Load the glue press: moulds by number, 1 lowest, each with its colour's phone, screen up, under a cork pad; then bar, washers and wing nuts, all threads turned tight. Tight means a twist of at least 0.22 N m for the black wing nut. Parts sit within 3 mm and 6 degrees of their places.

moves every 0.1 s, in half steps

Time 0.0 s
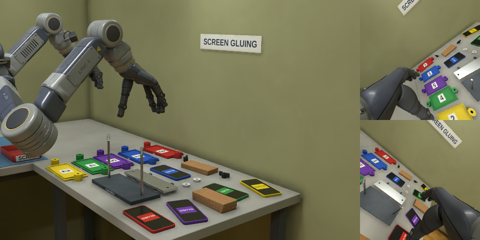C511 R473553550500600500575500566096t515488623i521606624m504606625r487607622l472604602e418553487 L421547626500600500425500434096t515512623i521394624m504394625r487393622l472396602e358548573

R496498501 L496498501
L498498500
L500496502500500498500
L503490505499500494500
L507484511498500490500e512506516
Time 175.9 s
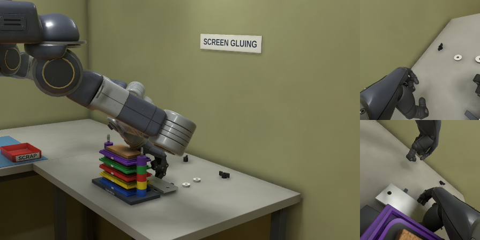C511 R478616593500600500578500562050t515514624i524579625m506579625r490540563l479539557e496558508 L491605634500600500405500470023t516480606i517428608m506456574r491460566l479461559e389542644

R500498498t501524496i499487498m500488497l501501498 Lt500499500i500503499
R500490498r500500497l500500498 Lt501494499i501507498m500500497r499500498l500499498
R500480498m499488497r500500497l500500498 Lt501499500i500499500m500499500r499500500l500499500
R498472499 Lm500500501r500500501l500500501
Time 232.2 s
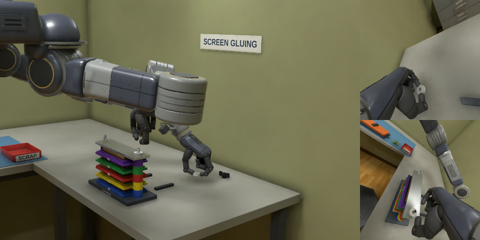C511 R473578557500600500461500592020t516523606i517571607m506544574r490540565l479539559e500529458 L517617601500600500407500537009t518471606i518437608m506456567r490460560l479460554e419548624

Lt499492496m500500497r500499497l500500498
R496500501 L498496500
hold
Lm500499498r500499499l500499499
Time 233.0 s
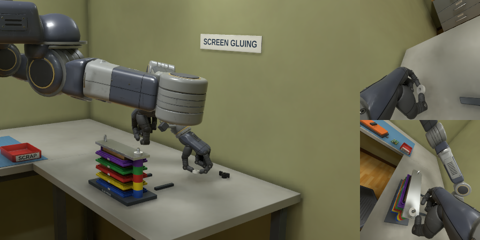C511 R475579558500600500464500593016t517525606i517569607m506544574r490540565l478539559e500530458 L516615602500600500407500537009t518470606i518437608m506455563r490458557l478459552e417547626

R561514533500524500500t500499500i500499500m500500501r500500501l501500500e509500519 L433458514e444476557
R578522543500530500500t500503499i500496499m500500499r500500499l500500499e513504528 L415448512498502500500e429470562
R584528550500534500500t500500501i500499501m500500501r500500501l500500501 L408442510e423470558
R585532554500536498500t500501500i500498500 L406440504e421470550
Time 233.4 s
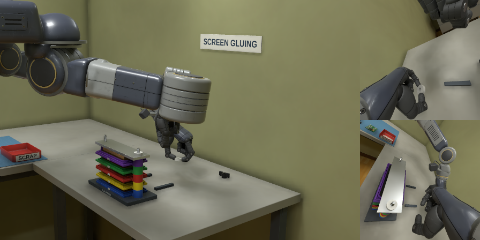C511 R491583566499600500484500599013t517527606i517566607m506543573r490540565l479539559e502530464 L499604604501600500408501538009t518470606i519437608m506455563r490458556l478458551e402541639

R582534558500536498500t501505499i501495499m500500498r500500498l500500499 L407440498e427470540
R579534563501536498500t501500500i500500501m500500501r499500500l500500501 L410442495e428466534
R578536566501538498500 L414444492
R576536568501536498500t500498501r500500502 L415444488
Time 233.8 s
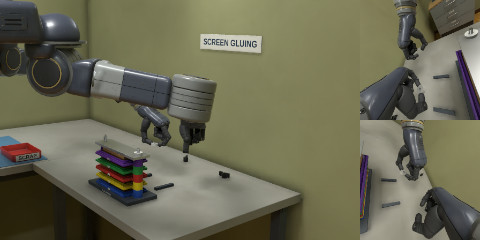C511 R509591580500600500511500599011t518528606i518565608m506543574r490540565l478539559e506532476 L480592604501600500408501538009t518470606i519437608m506455563r490458556l478458551e385533647

R575534570502536500500i500501500e509514580 L416444483
R575530570500534500500e506508583 L414446484
R573530571500534498500e499512591 L413450482e432468508
R573532573501534498500e492514595 L411454480e429470505
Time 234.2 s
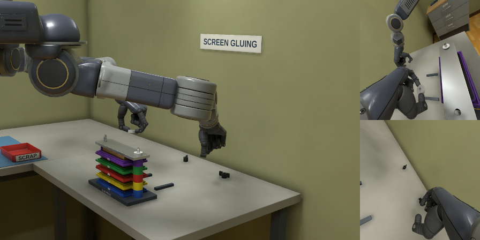C511 R526599596499600499536501593012t518527607i518566608m506543574r490540566l478539560e507535494 L461580600500600500408501538009t518470606i519437608m506455563r490458556l478458551e369527649

R570536569501534498500 L412462478e426474499
R564538561501536498500 L417474479e432486492
R548542544501534498500 L439492484
R529544526501528498500 L463508490
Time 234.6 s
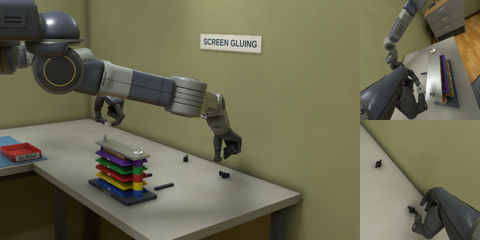C511 R539607609499600500559501581012t518527607i518566608m506543574r490540566l478539560e503538514 L445575596501600500408501538009t518470606i519437608m506455563r490458556l478458551e354524648

R513542511500516498500 L482522494
R503532503 L497526497
R500518498 L501518498
R499504496502500500500 L500506498
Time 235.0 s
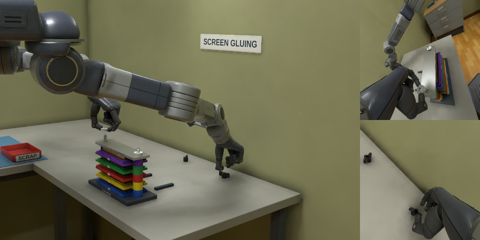C511 R541615610500600499564501577012t518527607i518566608m506543574r490540566l478539560e500541519 L443580596500600499408500538009t518470606i519437608m506455563r490458556l478458551e352527648

hold
R498498499
hold
hold
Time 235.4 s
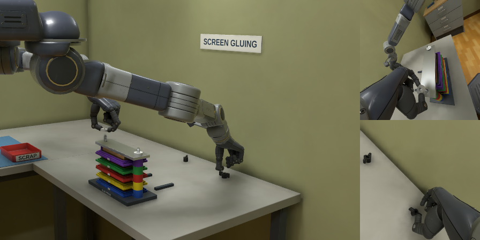C511 R541615611500600500564500577012t518527607i518566608m506543574r490540566l478539560e500542518 L443580596500600499408500538009t518470606i519437608m506455563r490458556l478458551e352527647

hold
Lt500493497i501511493r500499500
L499500496
R499498496
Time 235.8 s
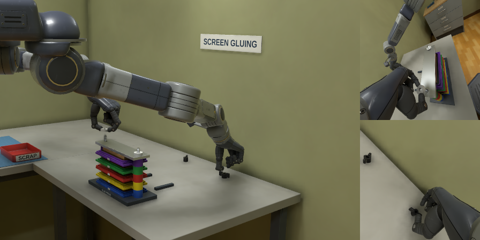C511 R541615611500600500564500577012t518527607i518566608m506543574r490540566l478539560e500542518 L443580596500600499408500538009t518470607i518437608m506455563r490457556l478458551e352527648

hold
R499498496
L500498498
hold
R497506497 L500504498
R497520497500502500500 L501514496
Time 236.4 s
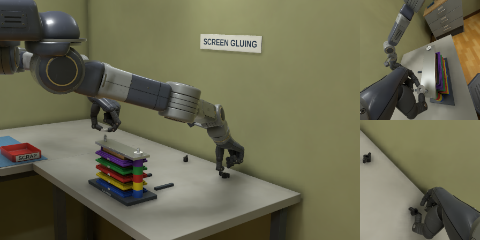C511 R541615610500600500564500577012t518527607i518566608m506543574r490540566l478539560e500542518 L443580596500600499408500538009t518470607i518437608m506455563r490457556l478458551e352527648

R498528499 L501520496
R498528499 L500520498
R498518499t500505500i500495500 L500522498t500496499i501506498
R497510497 L500522498502498500500t500500499i500501500
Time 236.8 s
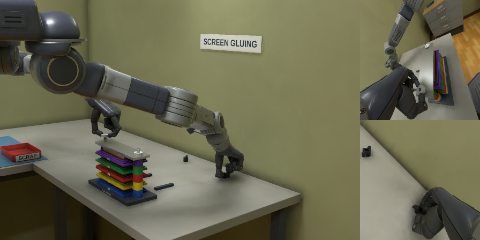C511 R541621610500600500565500576011t518528607i518566608m506543574r490540566l478539560e498545520 L443585596500600499408500538010t518471607i518437608m506455563r490457556l478458551e353530647

R499504496i501495500 L500516498t500502500i500499500
Rt500502500i501495500 L498508499t500503500i500497499
Rt500498499i500498499 Lt500504501i500496499
Rt500502498i500496497m500500498r500500498l500500498 Lt499506500i499493500m500501503r500501502l500501501
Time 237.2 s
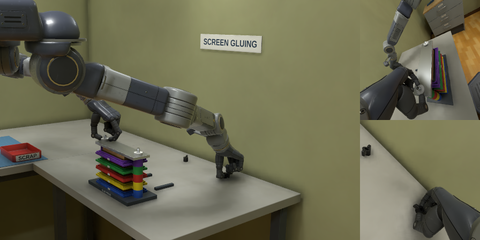C511 R541622610500600500565500576006t518531607i518561609m506543574r490540566l478539560e498545520 L443588596500600500407500538014t518474607i518434607m506455563r490457556l478458551e353532647

Rt501506496i501493495m500500497r500500497l501500497 L500494498t499504499m500500506r500500504l500500503
Rt501508496i502493496m500500497 L500490498t499502499m500500506r500501503l501502504
R498494499t501507498i501493498m500500497r500500497l501501497 L500482498i500499500m500500506r500502506l501502506
R498490499t500504499i501495499m500500497r500500497 L499474496m500501505r500502505
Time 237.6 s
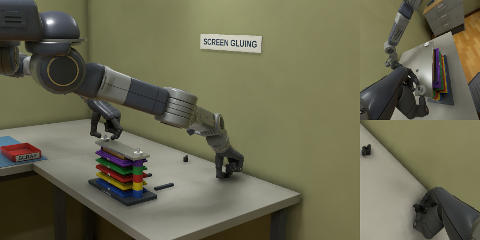C511 R541622610500600500565500576004t518532606i519560607m506543571r490540563l479539557e498545520 L443585596500600500407500538021t517478606i517429608m506456570r490459560l478460555e353530647

R499484496t500502499i500496499m500500497l500500498 L499466496m500501504r500500503l500501504e503476505
R499478496m500500497r500500497l500500498 L499464496m500500503r500500502
R500472498m500500497l500500498 L500472498r500500502
R498468499m500500497r500500497l500501498 L500486498
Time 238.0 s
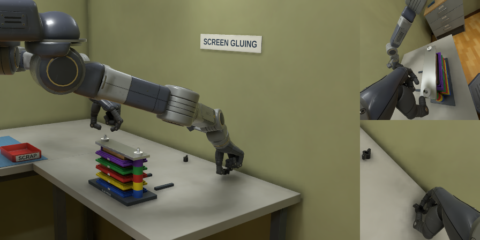C511 R541618610500600500565500576004t518533606i518560608m506543567r490540560l479540554e499543519 L443579596500600500407500538020t517477606i517429608m506456574r490459565l478461559e353526648

R498474499
R498486499t500502499m500501498r500501498l500501498
hold
hold
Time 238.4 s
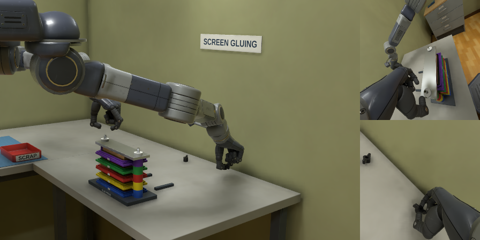C511 R541614610500600500565500576004t518533606i518560608m506544564r491541557l478541552e500542518 L443578596500600500407500538020t517477606i517429608m506456574r490459565l478461559e353526648

Rr499502499
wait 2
R487488487500496500500e508490484 L510500516500498500500t500499500i500501500
R471476474500490500500e519482458 L523502536500494500500t500497500i501504499m500500499
R455462457500482500500i501495498e525480434 L541508552500488500500i500503500m500501500
